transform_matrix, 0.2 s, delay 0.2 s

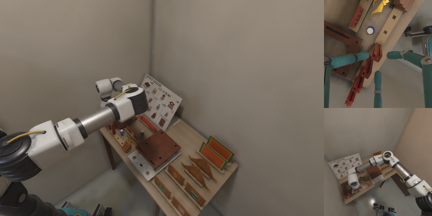R 544 -258 164, 0 0 -100, -71 71 0, 42, tips 0 -28 199, 23 14 200, -24 14 200. Base. Camera -194 -585 1037, 72 -1 -69, 5 -100 7
matrix: -0.707 -0.707 0.005 0.544 -0.707 0.707 0.004 -0.258 -0.006 -0.001 -1.000 0.164; gripper: 0.042; thumb: 0.000 -0.028 0.199; index: 0.023 0.014 0.200; middle: -0.024 0.014 0.200
base: 0.000 0.000 0.000

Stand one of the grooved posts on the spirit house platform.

matrix: -0.708 -0.707 0.005 0.547 -0.707 0.708 0.004 -0.257 -0.006 -0.001 -1.000 0.131; index: 0.024 0.014 0.199; middle: -0.023 0.014 0.199
